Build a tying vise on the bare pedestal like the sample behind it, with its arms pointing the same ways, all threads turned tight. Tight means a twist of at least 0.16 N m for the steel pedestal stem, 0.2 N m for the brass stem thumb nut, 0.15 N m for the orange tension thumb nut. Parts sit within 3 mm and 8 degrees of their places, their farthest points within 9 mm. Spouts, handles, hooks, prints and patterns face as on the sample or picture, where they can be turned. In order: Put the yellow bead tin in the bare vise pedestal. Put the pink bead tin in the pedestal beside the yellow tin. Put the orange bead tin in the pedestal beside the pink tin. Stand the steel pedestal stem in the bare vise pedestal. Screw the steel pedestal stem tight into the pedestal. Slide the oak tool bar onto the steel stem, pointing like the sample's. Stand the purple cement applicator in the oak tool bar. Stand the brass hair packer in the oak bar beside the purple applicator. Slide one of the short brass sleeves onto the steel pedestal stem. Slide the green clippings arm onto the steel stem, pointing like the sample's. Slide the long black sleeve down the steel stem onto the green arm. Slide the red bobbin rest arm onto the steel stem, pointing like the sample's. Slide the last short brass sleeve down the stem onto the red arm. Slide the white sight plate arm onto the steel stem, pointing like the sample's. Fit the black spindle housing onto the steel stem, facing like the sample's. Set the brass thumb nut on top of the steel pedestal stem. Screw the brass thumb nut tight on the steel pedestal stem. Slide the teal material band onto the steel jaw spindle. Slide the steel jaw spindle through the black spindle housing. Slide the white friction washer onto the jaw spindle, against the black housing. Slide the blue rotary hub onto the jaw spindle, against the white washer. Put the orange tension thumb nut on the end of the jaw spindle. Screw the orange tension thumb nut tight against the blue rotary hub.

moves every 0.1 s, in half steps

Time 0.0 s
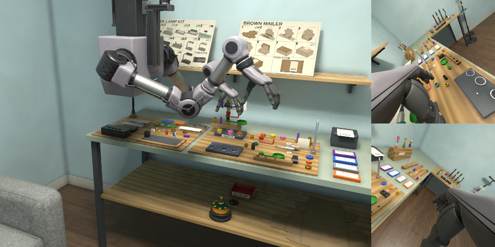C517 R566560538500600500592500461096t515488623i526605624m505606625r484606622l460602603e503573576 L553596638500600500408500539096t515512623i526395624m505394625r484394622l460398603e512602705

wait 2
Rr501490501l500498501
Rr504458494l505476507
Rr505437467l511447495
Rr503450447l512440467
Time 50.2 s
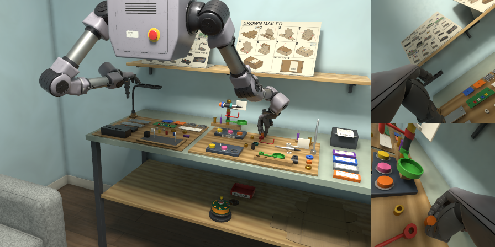C517 R605633665500600499470501595021t515527624i522563626m505565625r489540564l473538558e563555589 L428578675519586546466550420096t515512623i526395624m505394625r484394622l460398603e372550562

Ri499494498m500496499r500500497l500500498
Rt501509498i499493498r500500497l500500498
Rr500500497l500500498
Rt501510498r500500497l500500498
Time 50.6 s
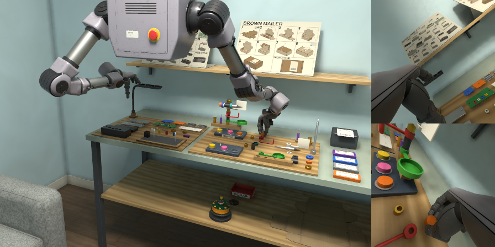C517 R605633665500600499470501595021t515528624i522563626m505565625r489540561l473538555e563555589 L428578675519586547466550420096t515512623i526395624m505394625r484394622l460398603e372550562

R500498500r500501497l500501498
R500484500r500501497l500501498
R498468498m500496498l500501498
R487454480
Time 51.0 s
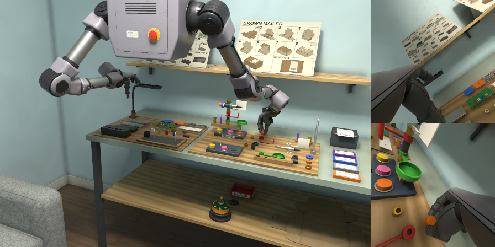C517 R605629665500600499470501595021t515528624i522563626m505565625r488541557l473539553e563556586 L428578675519586547467550420096t515512623i526395624m505394625r484394622l460398603e372550562

R470452457r500501499l500501499
R451464432
R439478416t502512497i499492498r500502499l500501499
R433486407t502513497m500495499l500501499
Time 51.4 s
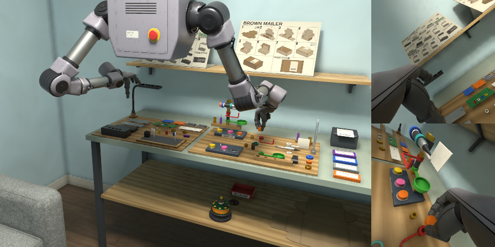C517 R597621652501600500470501595021t515528624i522563626m505565625r488542556l472540551e559565565 L428578675519586546466550420096t515512623i526395624m505394625r484394622l460398603e371550563

R431492407
R431496407m500495498
R431498405
R431500405
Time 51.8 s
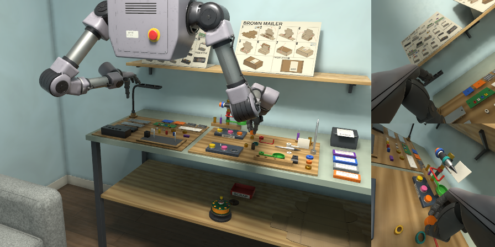C517 R583620633501600500470501595020t515528625i522563626m505564625r488543556l472540551e554567540 L428578675519586546466550420096t515512623i526395624m505394625r484394622l460398603e371550563

R431502405
R433504407
R434508410
R434512412
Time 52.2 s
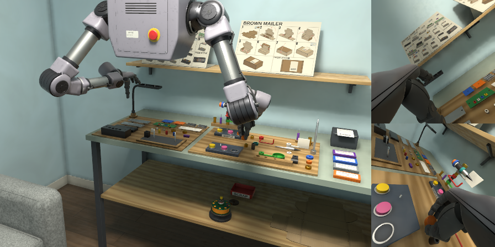C517 R568620614500600500470501595020t515528625i522563626m505564625r488543556l472540551e547561517 L428578675519586546466550420096t515512623i526395624m505394625r484394622l460398603e371550563

R437518416
R447526430
R464530452
R483520477
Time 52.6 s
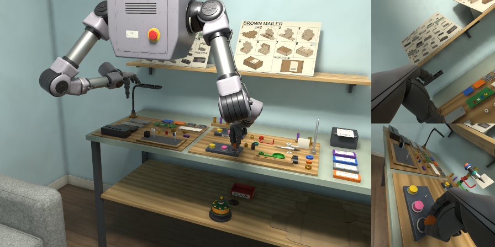C517 R557625599500600500470500595020t515528625i522563626m505564625r488543556l472540551e538556504 L428578675519586546466550420096t515512623i526395624m505394625r484394622l460398603e372550563

R495508493
R500502500498502502500
hold
R500500500500500500500
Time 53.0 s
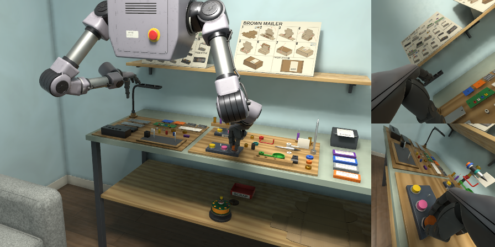C517 R556626598499600499471501596020t515528625i522563626m505564625r488543556l472540551e537556504 L428578675519586547466550420096t515512623i526395624m505394625r484394622l460398603e372550562

hold
hold
hold
R500504500
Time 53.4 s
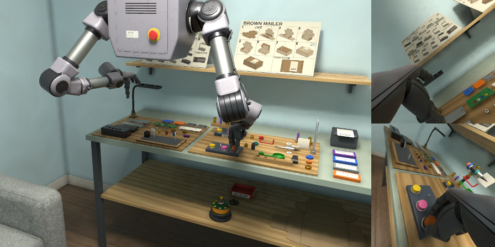C517 R557626598500600499471501596020t515528625i522563626m505564625r488543556l472540551e537556504 L428578675519586547467550420096t515512623i526395624m505394625r484394622l460398603e372550562

R500508500500500502500
R500508500
R500508500
hold
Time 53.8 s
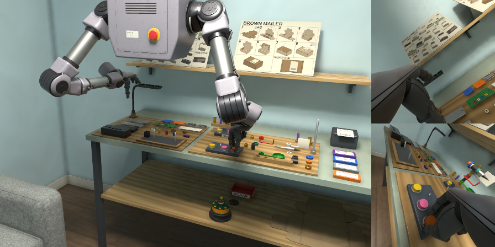C517 R556628598499600499471500596020t515528625i522563626m505564625r488543556l472540551e537556505 L428578675519586546466550420096t515512623i526395624m505394625r484394622l460398603e372550562

hold
hold
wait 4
Rt501506499i500496499m500498500
Rt501500500i500499500m500499500
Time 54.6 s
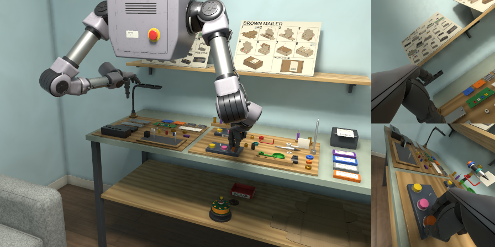C517 R556628598499600499471501596021t515527625i522563626m505565625r488543556l472540551e537556505 L428578675519586547466550420096t515512623i526395624m505394625r484394622l460398603e372550562

Rt500499500i500501500m500501500
hold
Rt500500499i500501500m500501500
Rt500499500i500501500m500502500
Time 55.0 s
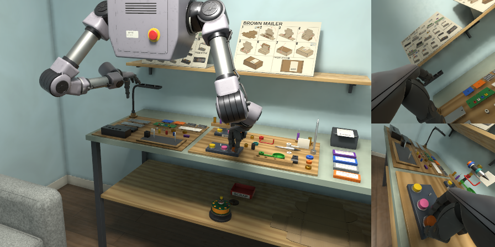C517 R556628598499600499471501596024t515526624i522564626m505566625r488543556l472540551e537556505 L428578675519586547466550420096t515512623i526395624m505394625r484394622l460398603e372550562

Rt500495500i501506500m500505500
Rt500493500i501510499m500508500r500498504l500499504
Rt500495500i501508499m500506500r500499505l501497505
Rt500498500m500503500r500499505l501498506
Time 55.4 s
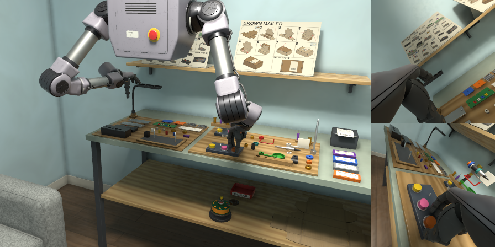C517 R556628598499600499471501596039t515520625i523573625m505573625r488542560l473538555e537556505 L428578675519586547466550420096t515512623i526395624m505394625r484394622l460398603e372550562

Ri500501500r500499505l500499504
Rr500499505l500500503
Rt500501500r500499504l500500502
hold
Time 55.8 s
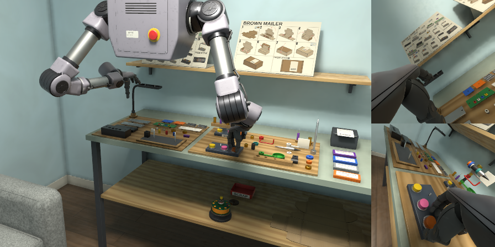C517 R556628598499600499471501596038t515520625i523574625m505574625r489540566l473538559e537556505 L428578675519586547466550420096t515512623i526395624m505394625r484394622l460398603e372550562

Rr500499501l500500501
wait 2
R500486500
R502470500500502500500
R516458498502516502500
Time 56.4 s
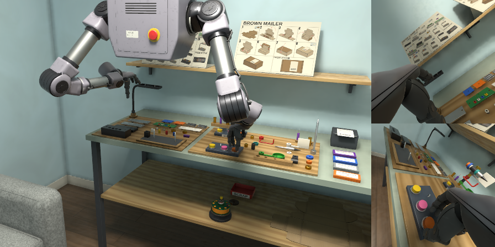C517 R557625598499600499471501596038t515520625i523574625m505574625r489540566l473538560e538555503 L428578675519586546466550420096t515512623i526395624m505394625r484394622l460398603e372550563

R533456497503532505500
R564466493507550507500
R590482493509562507500
R604494491509564507500
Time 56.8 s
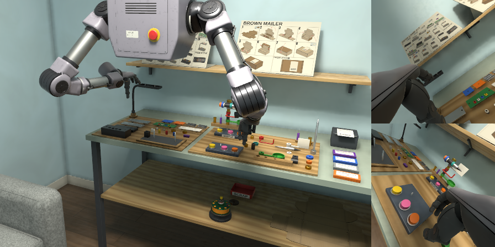C517 R568618597495600504503496600038t515520625i523574625m505574625r489540566l473538560e549546497 L428578675519586546466550420096t515512623i526395624m505394625r484394622l460398603e371550563

R608498491509564507500
R608502491509562507500
R604506491509560507500
R606508491507562505500
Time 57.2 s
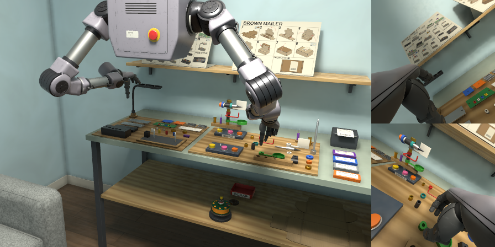C517 R590618596492599513546492589038t515520625i523574625m505574625r489540566l473538560e560540497 L428578675519586546466550420096t515512623i526395624m505394625r484394622l460398603e371550563

R606508493507562505500
R606510495507560505500
R608512495507560507500
R610514496507562507500
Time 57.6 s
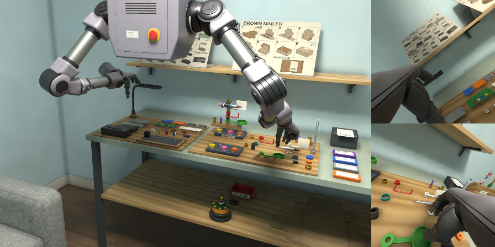C517 R612620595494598521579492561038t515520625i523574625m505574625r489540566l473538560e564541502 L428578675519586546466550420096t515512623i526395624m505394625r484394622l460398603e372550562

R607514497507562505500
R605516499507564505500
R605518503507564507500
R602520507507566507500
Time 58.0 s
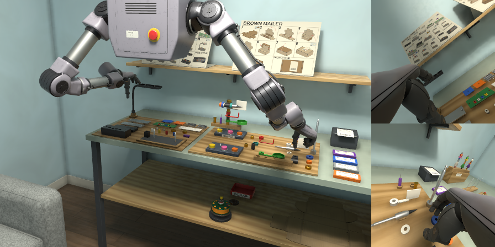C517 R634623595499596528598495521038t515520625i523574625m505574625r489540566l473538560e567549513 L428578675519586547466550420096t515512623i526395624m505394625r484394622l460398603e372550562

R593522511507566507500
R568524516505556507500
R542522520503542505500
R518514513502524502500
